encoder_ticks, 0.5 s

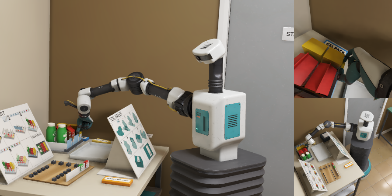R joints -34 109 53 -93 69 -65, 329 -763 926, 16 -14 -98, -68 -73 -1, 14, tips 18 26 107, 18 67 108, 6 45 63, -11 43 56, -22 42 50. Torso joints 286. Base. Camera 1263 1304 1470, -55 -82 -14, -83 55 5
1666,3292,2647,990,2828,1309,14,18,26,107,18,67,108,6,45,63,-11,43,56,-22,42,50,286,0,0,2048

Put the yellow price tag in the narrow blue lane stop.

1666,3292,2647,990,2828,1309,21,18,23,107,17,71,108,6,45,63,-10,43,56,-22,42,50,286,0,0,2048
